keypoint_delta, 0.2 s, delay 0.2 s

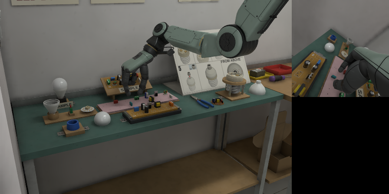R -46 401 1070, -5 100 -3, -93 -6 -37, 15, tips 20 32 149, 21 80 150, 8 53 90, -13 48 80. Base. Camera 472, 0 37 93, 100 -1 0

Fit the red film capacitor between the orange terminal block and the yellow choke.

R430510515496501500497500499t500500500i500500500m500500500r500500499 B500500500
